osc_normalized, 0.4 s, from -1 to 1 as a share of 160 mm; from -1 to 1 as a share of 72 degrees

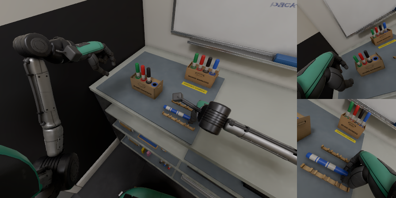R 454 -58 23, 6 19 -98, 95 -32 0, 5, tips 15 31 124, 16 58 125, 6 44 73, -10 40 64, -21 39 58. L 483 279 197, 26 -21 -94, -93 20 -31, 18, tips 15 -24 125, 15 -70 126, 6 -43 74, -10 -40 66, -21 -39 60. Base. Head 16 42. Camera 138 22 482, 62 20 -76, 26 -96 -4

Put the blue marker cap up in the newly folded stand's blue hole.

[0.010, 0.019, 0.090, -0.010, -0.016, 0.014, 1.00, 0.006, 0.008, -0.004, 0.001, -0.007, -0.001, 0.000, 0.001, -0.015, 0.000, 0.000, -0.010, -0.001, 0.005, -0.018, 0.000, 0.000, 0.000, 0.000, 0.000, 0.000, 0.63, 0.000, 0.000, 0.000, 0.000, 0.000, 0.000, 0.000, 0.000, 0.000, 0.000, 0.000, 0.000, 0.000, 0.000, 0.000, 0.000, 0.000, 0.000, 0.000, 0.000]
